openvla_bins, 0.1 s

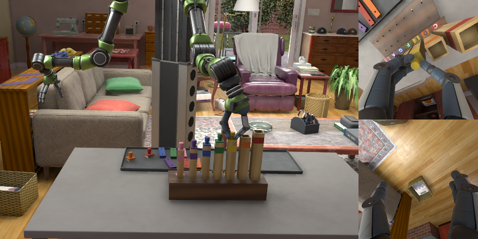R -748 -126 2306, -3 95 31, -53 25 -81, 126, tips 0 -75 146, 12 74 147, -12 74 147. L 194 55 1409, -7 93 35, 80 26 -54, 10, tips 0 12 143, 12 -17 146, -12 -12 146. Base. Camera 722, 3 -95 -31

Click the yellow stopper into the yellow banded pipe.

128 128 128 128 128 128 255 128 128 128 128 128 128 128 128 128 127 115 129 128 131 129 47 128 132 129 128 125 128 128 123 128 128 128 128
